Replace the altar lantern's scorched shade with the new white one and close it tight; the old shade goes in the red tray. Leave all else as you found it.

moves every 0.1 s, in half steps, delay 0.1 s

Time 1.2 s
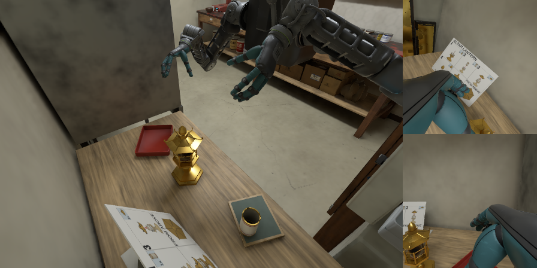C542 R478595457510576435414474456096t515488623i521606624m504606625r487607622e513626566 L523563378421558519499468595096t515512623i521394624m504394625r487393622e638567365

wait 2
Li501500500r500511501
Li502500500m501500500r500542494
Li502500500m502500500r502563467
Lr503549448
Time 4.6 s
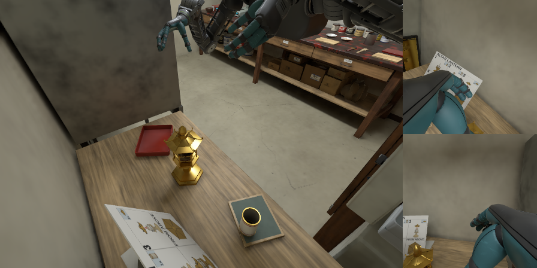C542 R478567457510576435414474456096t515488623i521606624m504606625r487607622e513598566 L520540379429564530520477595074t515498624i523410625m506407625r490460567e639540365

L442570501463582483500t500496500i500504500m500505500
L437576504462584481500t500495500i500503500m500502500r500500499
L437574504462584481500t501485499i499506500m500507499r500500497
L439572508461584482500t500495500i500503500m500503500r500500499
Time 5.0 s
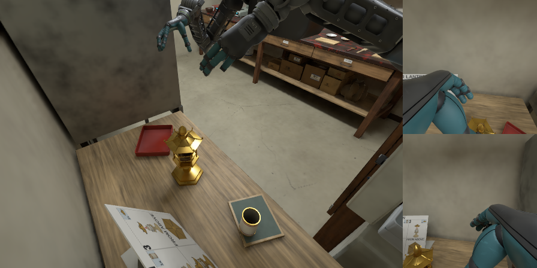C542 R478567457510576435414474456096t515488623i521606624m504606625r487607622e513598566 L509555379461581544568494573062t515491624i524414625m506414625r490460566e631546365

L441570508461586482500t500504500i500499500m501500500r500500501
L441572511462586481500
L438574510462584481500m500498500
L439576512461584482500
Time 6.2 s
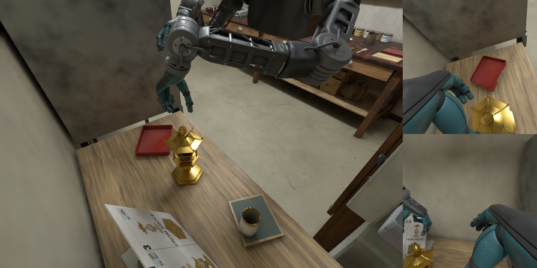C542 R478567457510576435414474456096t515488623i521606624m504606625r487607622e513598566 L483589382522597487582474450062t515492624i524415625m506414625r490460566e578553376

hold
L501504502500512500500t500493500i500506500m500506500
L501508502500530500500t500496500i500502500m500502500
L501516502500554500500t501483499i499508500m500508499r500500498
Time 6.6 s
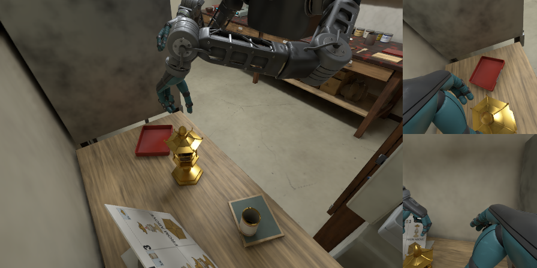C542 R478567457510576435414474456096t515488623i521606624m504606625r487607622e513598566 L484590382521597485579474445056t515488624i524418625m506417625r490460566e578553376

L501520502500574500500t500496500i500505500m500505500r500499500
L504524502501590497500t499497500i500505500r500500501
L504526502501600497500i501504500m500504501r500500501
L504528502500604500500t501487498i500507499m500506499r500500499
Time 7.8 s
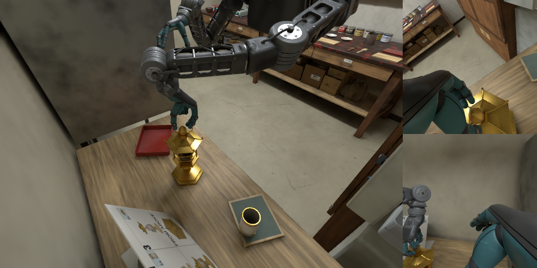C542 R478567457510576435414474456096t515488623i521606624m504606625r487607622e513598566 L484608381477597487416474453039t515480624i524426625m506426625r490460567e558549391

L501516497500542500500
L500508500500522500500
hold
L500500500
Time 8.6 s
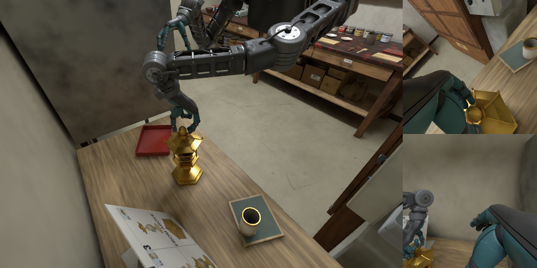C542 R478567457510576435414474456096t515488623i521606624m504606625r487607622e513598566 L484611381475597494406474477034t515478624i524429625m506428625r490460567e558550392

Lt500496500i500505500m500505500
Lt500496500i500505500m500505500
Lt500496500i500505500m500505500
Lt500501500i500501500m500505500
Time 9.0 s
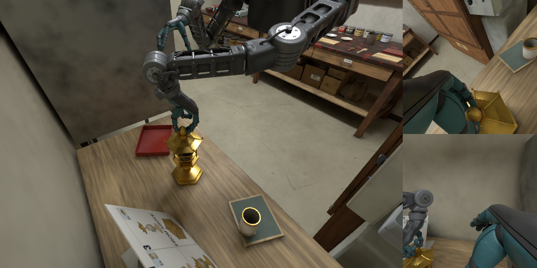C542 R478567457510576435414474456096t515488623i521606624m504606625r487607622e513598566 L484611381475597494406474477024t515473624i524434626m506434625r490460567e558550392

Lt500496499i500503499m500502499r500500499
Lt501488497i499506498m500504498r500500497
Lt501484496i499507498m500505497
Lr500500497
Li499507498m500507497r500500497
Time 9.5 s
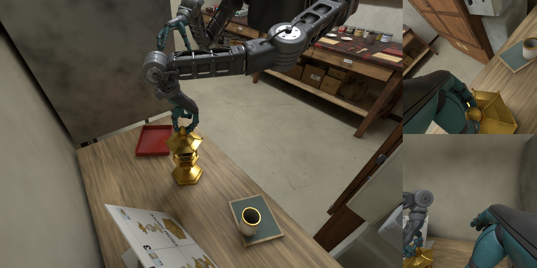C542 R478567457510576435414474456096t515488623i521606624m504606625r487607622e513598566 L484611381475597494406474477021t515472624i524436625m506435625r490460564e558550392

L500500500500498500500r500500497
L500500500500486500500r500500497
L499500503500474500500
L499500503500468500500t502486496r500499497
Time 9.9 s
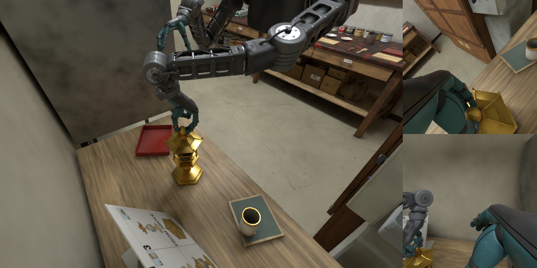C542 R478567457510576435414474456096t515488623i521606624m504606625r487607622e513598566 L484611381475597492408474471021t514472624i524436625m506435625r490460560e558550392

L499500503500468500500t504485496i498508498
L499500503500468500500t505483495m499509497r500499498
L499502503500466500500t507481494i498509497m499510496r500499498e503498498
L499502503500466500500t508480494
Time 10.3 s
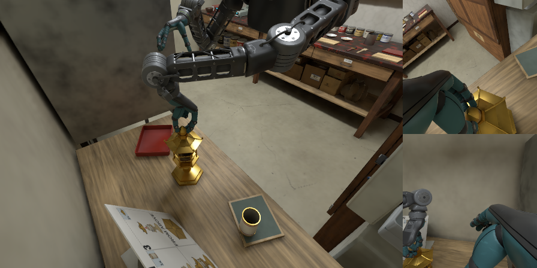C542 R478567457510576435414474456096t515488623i521606624m504606625r487607622e513598566 L484611381478597487417474451020t511472624i524437625m506435625r490458557e557551393

L499500503500466500500t509480494r500499499
L498500504501466502500t510480494
L498502504501468502500
L499502503500480500500
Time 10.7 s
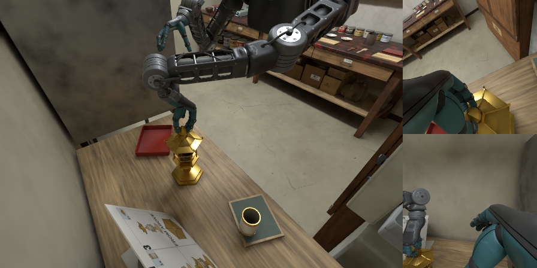C542 R478567457510576435414474456096t515488623i521606624m504606625r487607622e513598566 L484611381482597482431474432020t512472624i524437625m506436625r490457556e558551392

L501500502500492500500
hold
hold
L502502499500482500500t503481494m500507497
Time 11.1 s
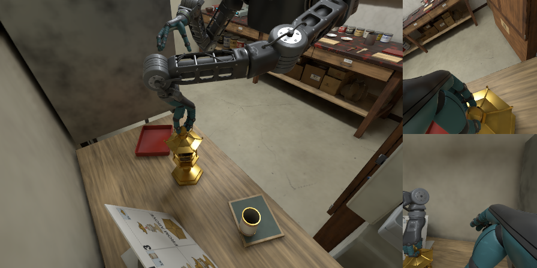C542 R478567457510576435414474456096t515488623i521606624m504606625r487607622e513598566 L483611382483597481435474428020t517472624i524436625m505437625r490457556e558551392

L500502500500462500500t503482495
L500502500498430501500t502484496i498509498m500506498
L498502501498402501500i498508498m501505498e535520469
L497502499500388500500t502485496
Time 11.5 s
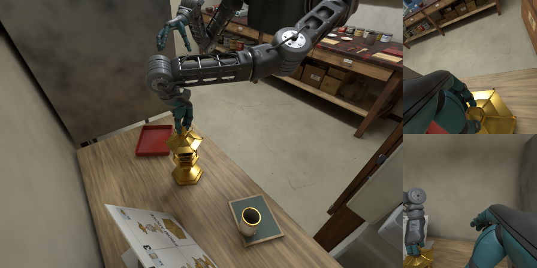C542 R477567457510576435414474456096t515488623i521606624m504606625r487607622e513598566 L483611382490596475465473410021t516472624i524436625m505437625r490457556e560553390

L497502499500384500500t503485496i499507498
L496502498498384501500m500505498e557524462
L496502498498384501500
L498502497498384501500t503486496
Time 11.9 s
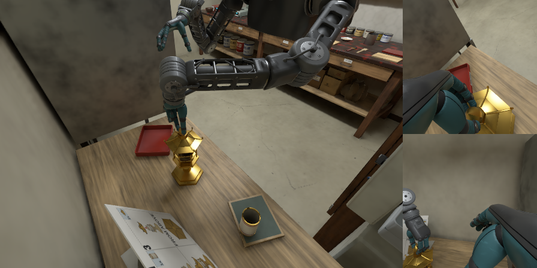C542 R478567457510576435414474456096t515488623i521606624m504606625r487607622e513598566 L483610381512596476542473413021t515472624i524436625m506436625r490457556e570557383

L498502497499384503500
L498502497499384503500
L500502496500384500500
L500500496500384500500e522506491
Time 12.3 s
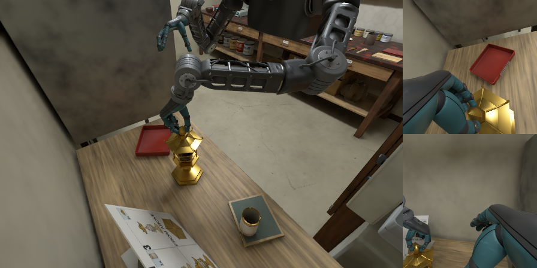C542 R478567457510576435414474456096t515488623i521606624m504606625r487607622e513598566 L483610381525597493592474472021t515472624i524436625m506436625r490457556e581561378

L500500496498384501500
L501500497498386501500
L501500497498386501500
L501500497498384501500e477508517
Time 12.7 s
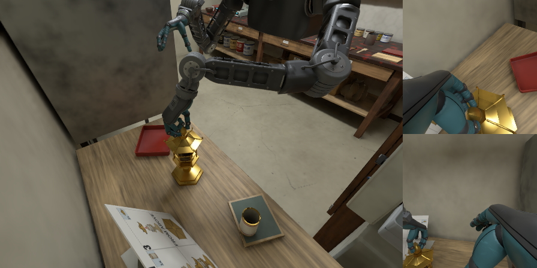C542 R478567457510576435414474456096t515488623i521606624m504606625r487607622e513598566 L483611381523596514583473549021t515472624i524436625m506436625r490457556e584563377

L502500499497384499500
L503500501497384499500
L503500501497384499500
L504500502500384500500e453510541
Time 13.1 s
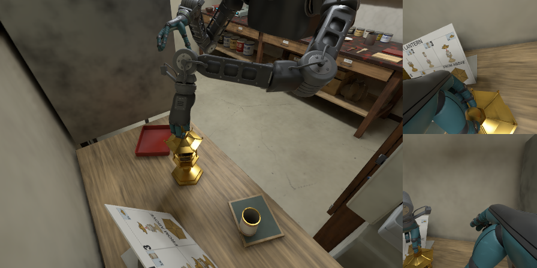C542 R478567457510576435414474456096t515488623i521606624m504606625r487607622e513598566 L484611381505597526520474594021t515472624i524436625m506436625r490457556e578566382

L504500502500384500500
L502500503499386498500
L503500505499386498500e448486537
L501500506499384498500e456458516
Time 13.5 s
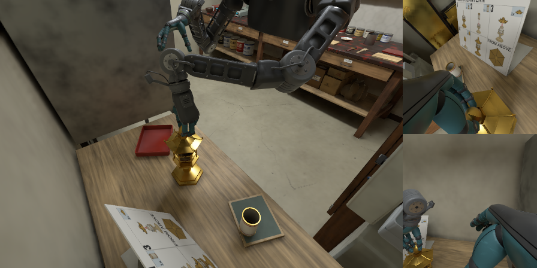C542 R478567457510576435414474456096t515488623i521606624m504606625r487607622e513598566 L484611381485596522445473579021t515472624i524436625m506436625r490457556e569568391

L501500506499392498500e461448505
L500500504499430498500
hold
L500500500
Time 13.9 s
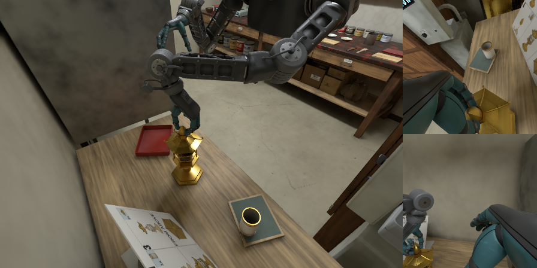C542 R478567457510576435414474456096t515488623i521606624m504606625r487607622e513598566 L484610381475597509409474532021t515472624i524435625m506436625r490457556e561560393

L500500500500500500500
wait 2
L497500499t502490498i499506499m500504499
L497500499500506500500t501497499i500502499m500501499
L497500499500524500500t500501500i500499500m500499500
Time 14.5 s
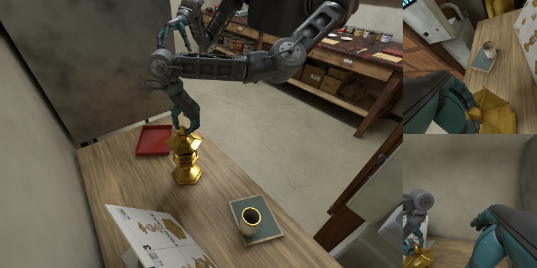C542 R478567457510576435414474456096t515488623i521606624m504606625r487607622e513598566 L484610381476597509409474532021t516472624i524435626m506436625r490457556e561560394

L496500498500546500500t500503500i500497500m500497500
L495500496501576502500t500505500i500496500m500495500e525492468
L495500496501602502500
L495498496500616500500i500498500
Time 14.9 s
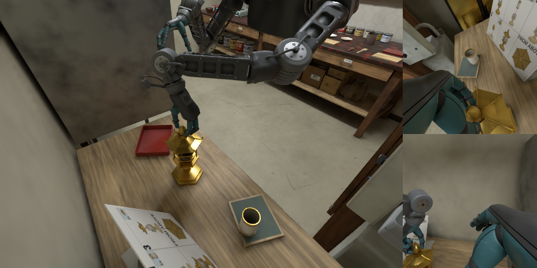C542 R478567457510576435414474456096t515488623i521606624m504606625r487607622e513598566 L483610381481597518430474566030t516476624i524431626m506431625r490457556e564560390

L496500498502620499500
L494500499502620499500m500499500r500501503e550484455
L496500498500620500500r500501505
L496498500500620500500t499500500i499500500r500502506
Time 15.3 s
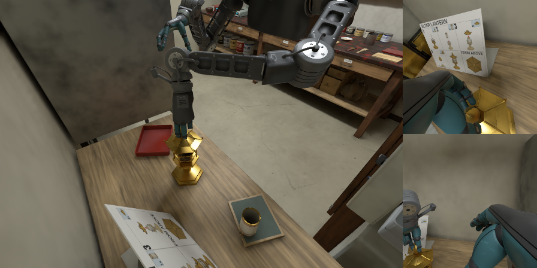C542 R478567457510576435414474456096t515488623i521606624m504606625r487607622e513598566 L483611381501597526504474596032t516477624i524429626m506430625r490458557e573557381

L497500502502618499500r500501506
L497500502502618499500r500501505e536488475
L497500502503618501500
L498500504503616501500
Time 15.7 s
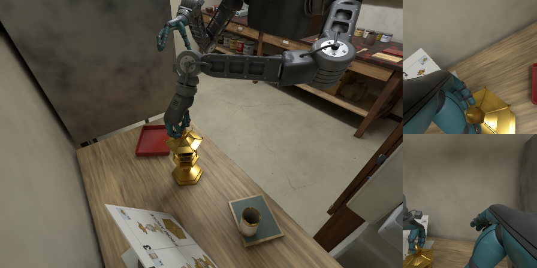C542 R478567457510576435414474456096t515488623i521606624m504606625r487607622e513598566 L483611381521596516575474560033t515477624i523429626m506429625r490460565e581555375

L498502504502612499500r500500501e507488493
L499502503502608499500
L501498502502608499500
L502500503503608501500
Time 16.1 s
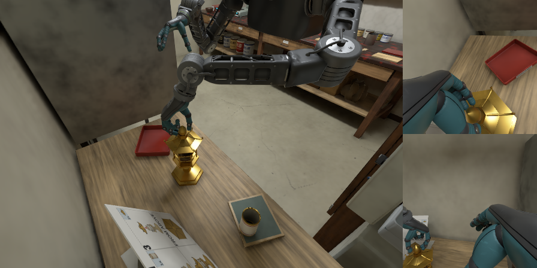C542 R478567457510576435414474456096t515488623i521606624m504606625r487607622e513598566 L483611381526596496596473488033t515477624i523429626m506429625r490460566e583553373

L503502505502610499500
L503502505500612500500e455494523
L502500503500616500500
L503500501502618499500
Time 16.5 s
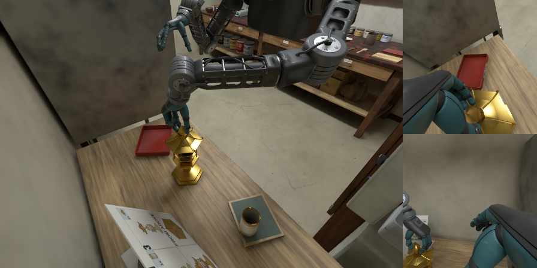C542 R478567457510576435414474456096t515488623i521606624m504606625r487607622e513598566 L484611381516596479558474423033t515477624i523429626m506429625r490460566e577553377

L504498502502620499500
L506500501500620500500e442476539
L504500500500620500500
L505498497499620498500
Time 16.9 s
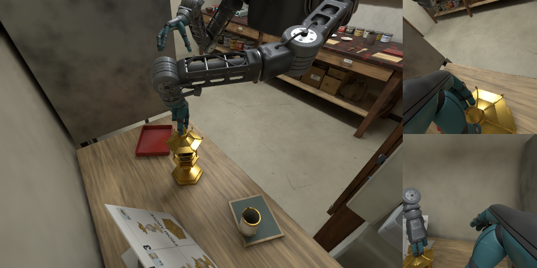C542 R478567457510576435414474456096t515488623i521606624m504606625r487607622e513598566 L484611381494597475480474405033t515477624i523429626m506429625r490460566e565550385

L503498498499620498500
L502500496499598498500
L501500497499554498500
hold
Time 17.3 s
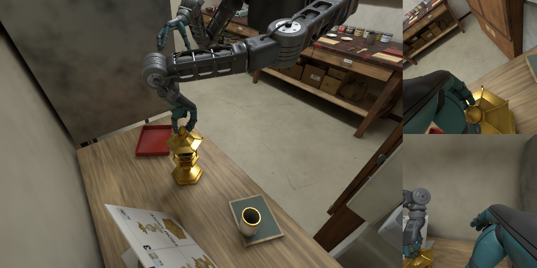C542 R478567457510576435414474456096t515488623i521606624m504606625r487607622e513598566 L483611381479597485421474444033t515477624i523429626m506429625r490460566e558547391

hold
Lt500496500i500505500m500505500e499492498
L500500500500498500500i500506500
Lt500496500i500506500m500505500
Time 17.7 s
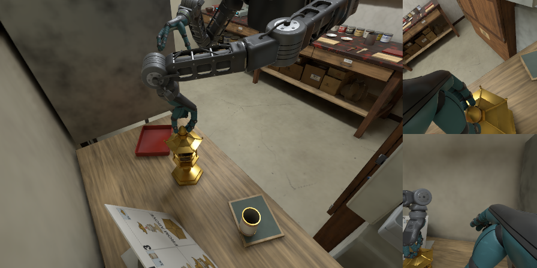C542 R478567457510576435414474456096t515488623i521606624m504606625r487607622e513598566 L484611381479597485420474446028t515475624i523432626m506432625r490460566e557546392

L500500500500496500500t500497501i500501500m500505500
Lt500497501m501500500
L499500498500496500500t500499499i500504499m500501499
L500500500500484500500t501495498i500507498m500504498r500500498
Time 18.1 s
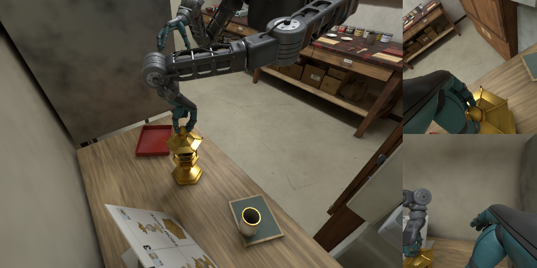C542 R478567457510576435414474456096t515488623i521606624m504606625r487607622e513598566 L484610381479597485421474445024t515472625i524433626m506434626r490460566e557546391

L501500502500466500500t501493498i499508498m500506498r500500497
L499500503498432501500t501492498r500500497
L497500502498400501500t502491498r500500497
L495500503499384503500t502490498r500500497e542516462
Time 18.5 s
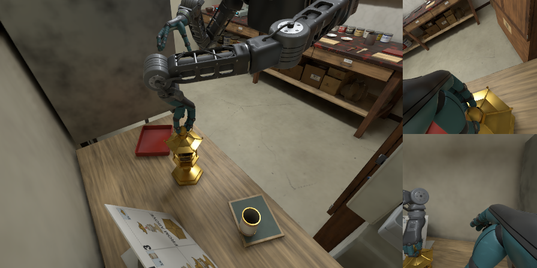C542 R478567457510576435414474456096t515488623i521606624m504606625r487607622e513598566 L484611381485596478445474421022t514473624i524436625m506436625r490460563e559547390

L494500501501380502500r500500497
L494500499500380500500t502488497i499506499m500505499r500500497e556514458
L494500499500380500500t503487496i499507498m499505498r500499497
L495500496499380503500t503487497e562506456
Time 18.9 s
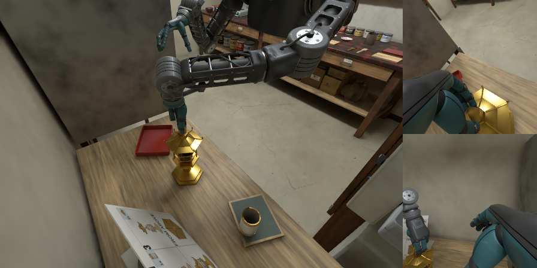C542 R478567457510576435414474456096t515488623i521606624m504606625r487607622e513598566 L483610381507596474524473407021t514472624i524436626m507436625r490460559e568550382

L495500496499382503500r500499498
L495500496499388503500
L495500496498394501500
L498500497498394501500r500499499
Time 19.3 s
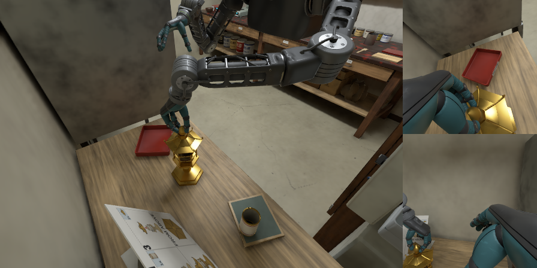C542 R478567457510576435414474456096t515488623i521606624m504606625r487607622e513598566 L483611381523597488585474454021t515472624i524436625m506437625r490458557e579551375

L498498497499394503500
L500498496499394503500
L500498496501392502500
L500498496500390500500
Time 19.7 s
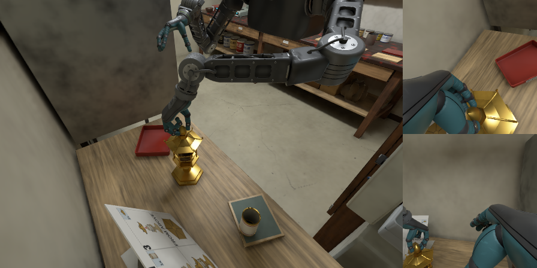C542 R478567457510576435414474456096t515488623i521606624m504606625r487607622e513598566 L484611381525597507593474525021t515472624i524436625m505437625r490457556e583551373

L501498497500384500500e477502512
L501498497498380501500
L502498499498378501500
L502498499500378500500e454508531
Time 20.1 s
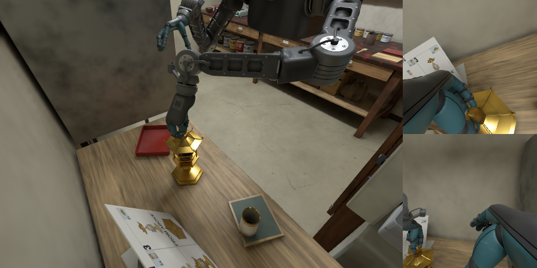C542 R478567457510576435414474456096t515488623i521606624m504606625r487607622e513598566 L484611381512597523545474586021t514472624i524436625m505437625r490457556e580552375

L503498501500378500500
L504498502499380498500
L502498503499380498500
L503498505499378498500e451508547
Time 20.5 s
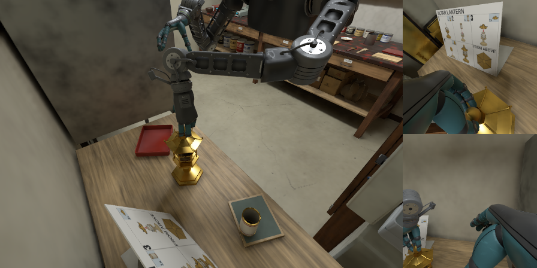C542 R478567457510576435414474456096t515488623i521606624m504606625r487607622e513598566 L484611381490596524464474590021t513472624i524436625m505436625r490457556e571555381

L503498505500378500500t505487496r500499500
L503500505502390499500
L502500503501432497500
L501500502501474497500
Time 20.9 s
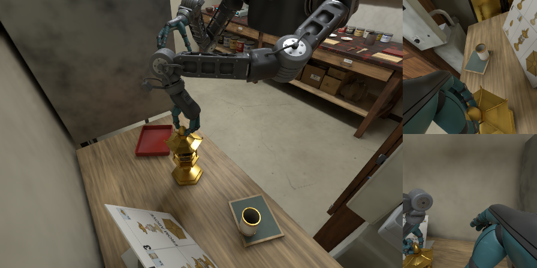C542 R478567457510576435414474456096t515488623i521606624m504606625r487607622e513598566 L484610381475596510411473536021t515472624i524436625m505436625r490457556e563558390

hold
hold
L498498501t502491498i499505499m500503499
L496498500500506500500t501497500i500502500m500501500
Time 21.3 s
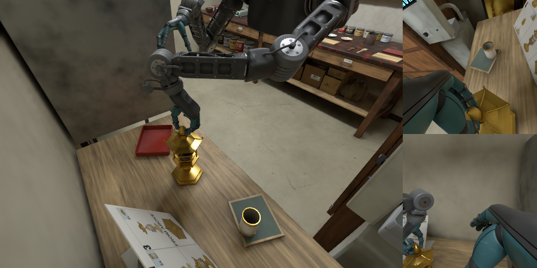C542 R478567457510576435414474456096t515488623i521606624m504606625r487607622e513598566 L484610381476597509409474532021t515472624i524436625m505436625r490456556e561558392

L497500499500522500500t500501500i500499500m500499500
L496500498501546502500t500504500i500497500m500497500
L495500496501578502500t500505500i500496500m500496500e528492469
L495498496500604500500t500503500
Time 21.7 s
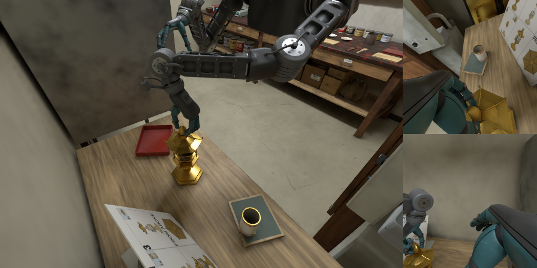C542 R478567457510576435414474456096t515488623i521606624m504606625r487607622e513598566 L484610381478597514419474552027t515474624i524432626m505433625r490456556e562557391

L495498496500616500500m500498500
L496500498502618499500
L494500499502620499500e548484456
L496498500500620500500t500501500i500499500r500502504
